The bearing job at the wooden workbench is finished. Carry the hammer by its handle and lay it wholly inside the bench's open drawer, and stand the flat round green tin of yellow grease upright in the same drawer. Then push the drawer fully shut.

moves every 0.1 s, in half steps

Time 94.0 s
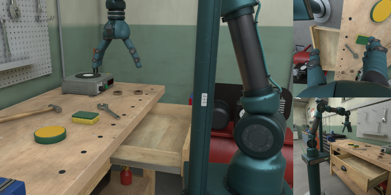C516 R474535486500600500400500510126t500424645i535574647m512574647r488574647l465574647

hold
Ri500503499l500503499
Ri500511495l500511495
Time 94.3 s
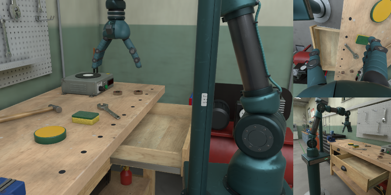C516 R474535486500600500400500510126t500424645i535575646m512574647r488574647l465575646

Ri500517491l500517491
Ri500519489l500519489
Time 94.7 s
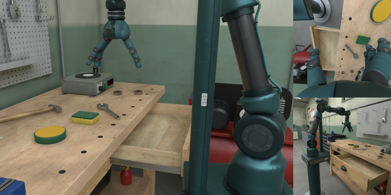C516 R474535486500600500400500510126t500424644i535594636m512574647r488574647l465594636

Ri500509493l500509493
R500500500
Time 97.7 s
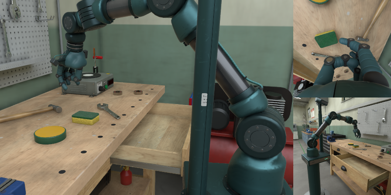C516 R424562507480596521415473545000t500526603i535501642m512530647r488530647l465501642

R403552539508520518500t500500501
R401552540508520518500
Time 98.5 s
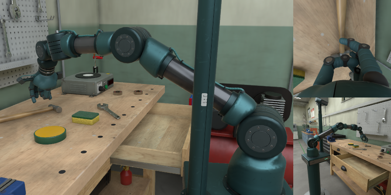C516 R387581523467587536439451562000t500526605i535501642m512530647r488530647l465501642

R465520514503508508500
R485506508
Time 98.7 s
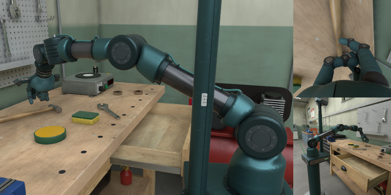C516 R384583524466586537441449563000t500526606i535501642m512530647r488530647l465501642

hold
hold
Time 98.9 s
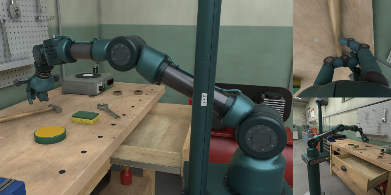C516 R384583524466586537442449563000t500527606i535501642m512530647r488530647l465501642

R500500500
hold
R495502506
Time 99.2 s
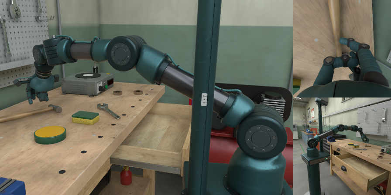C516 R384583524465586537442449563000t500526605i535501642m512530647r488530647l465501642

R488504513503498503500
R474514525506498505500
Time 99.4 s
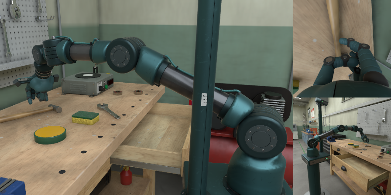C516 R383583525465586538442448563000t500526606i535501642m512530647r488530647l465501642

R461524537510498509500
R462540536509498508500
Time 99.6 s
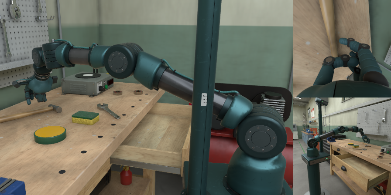C516 R379585529462583540443445561000t500526606i535501642m512530647r488530647l465501642

R476548524
R499544501500500500500
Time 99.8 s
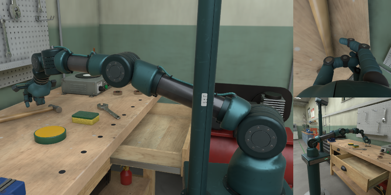C516 R377590532461582541443443559000t500526606i535501642m512530647r488530647l465501642

R519534479494500495500
R535516462488500489500
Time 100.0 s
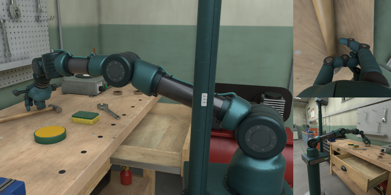C516 R377593531461583541443444560000t500526605i535501642m512530647r488530647l465501642

R546506453481500482500
R550500448476500478500l500497498
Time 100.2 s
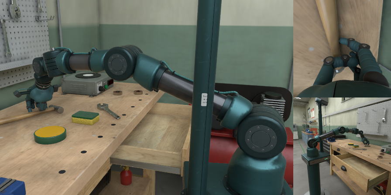C516 R382594525466587535440451563000t500526606i535501642m512530647r488530647l465503643

R549500452475500477500l500494497
R534490466481500482500l500492496
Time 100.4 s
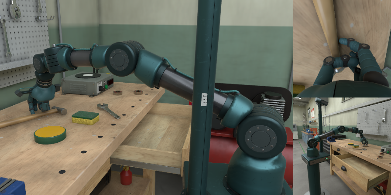C516 R387594520473592528436461567000t500527606i535501642m512530647r488530647l465502642

R518474484488500489500l500491495
R514460491
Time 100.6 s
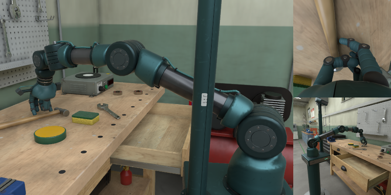C516 R390592518477594524435467568000t500526605i535501642m512530647r488530647l465497640

R525460493496500496500l500499500
R532464491l500505503
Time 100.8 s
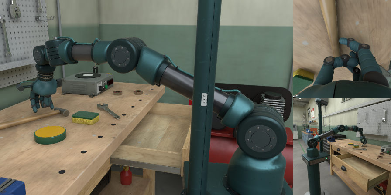C516 R392588517478595523435468569000t500526606i535501642m512530647r488530647l465495638

R531478493496500496500
R522488493l500505502
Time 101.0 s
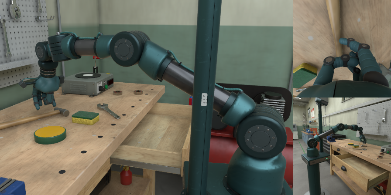C516 R395585516479595521434470569000t500526606i535501642m512530647r488530647l465498640

hold
hold
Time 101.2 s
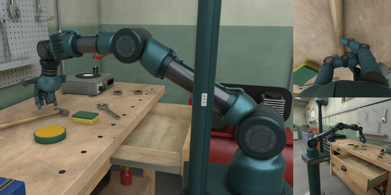C516 R396585516479596521434471569000t500526606i535501642m512530647r488530647l465500641

hold
Rt500498503i500506503m500499498r500499498l500506503
